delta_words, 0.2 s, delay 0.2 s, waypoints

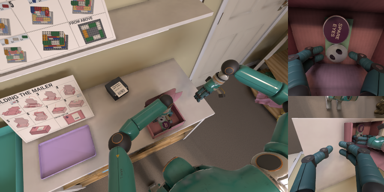R 313 731 398, -31 94 -16, -85 -35 -40, 15, tips 0 -17 146, 12 15 146, -12 15 146. L 101 879 332, 0 100 0, -90 0 -44, 61, tips 0 40 137, 12 -38 138, -12 -38 139. Base. Camera 891, -1 87 49, 100 1 0

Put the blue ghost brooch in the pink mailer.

R left 1 away 1 tipaway 0 open 1t500500500i500500499m500499499 L up 2 tipaway 0 open 6t500505505i500495506m500495506 B500500500
